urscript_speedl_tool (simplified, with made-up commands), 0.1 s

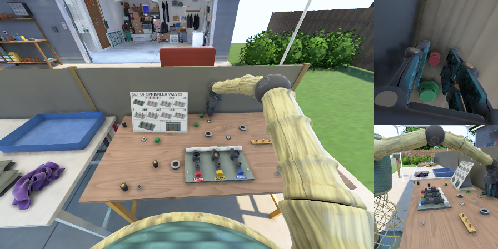R 204 630 880, 0 100 6, 5 6 -100, 30. Base. Head 0 41. Camera 666, 0 65 76, 100 0 0

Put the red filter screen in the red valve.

speedl(in_tool([0.000, 0.000, 0.000, 0.00, 0.00, -0.04]), a=5)
rq_move(186)
set_base([0.000, 0.000, 0.00])
set_head([0.00, 0.00])
